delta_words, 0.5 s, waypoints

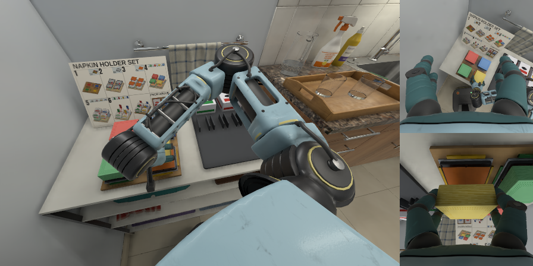R -148 394 244, -11 85 52, -98 -1 -20, 90, tips 18 -53 133, 19 53 133, -19 53 133, -19 -52 133. L -283 -108 195, -37 77 52, 77 -6 63, 112, tips 19 66 131, 19 -66 131, -19 -66 131, -19 66 131. Base. Head -41 49. Camera 503, 0 75 66, 100 0 0

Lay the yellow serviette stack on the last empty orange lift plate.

R down 5 tipaway 0 close 14t500513502i500479501m500479502r500524501 L right 1 away 1 tipaway 0 B500500500 E502500
